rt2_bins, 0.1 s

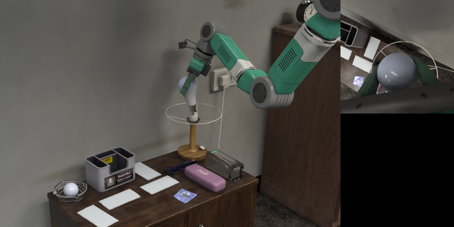R 563 44 679, 26 31 -91, 64 -76 -8, 67. Base. Camera -751 1106 1269, 74 -56 -38, -60 -80 1

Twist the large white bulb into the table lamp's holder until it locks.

0 127 127 128 129 125 128 124 128 128 128
